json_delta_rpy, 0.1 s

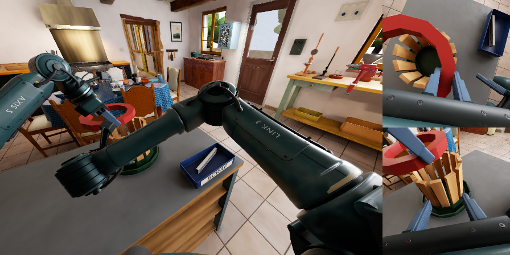R 497 78 185, 86 -11 -50, -13 -99 -1, 65. L 588 91 248, 16 -40 -90, -93 -38 0, 26. Base. Camera 113 -31 491, 78 -29 -56, -35 -94 0

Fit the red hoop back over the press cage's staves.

{"right": {"position": {"x": -1.8, "y": -3.3, "z": -0.2}}, "left": {"position": {"x": -2.0, "y": -13.4, "z": -7.3}, "grip": 0.00}}
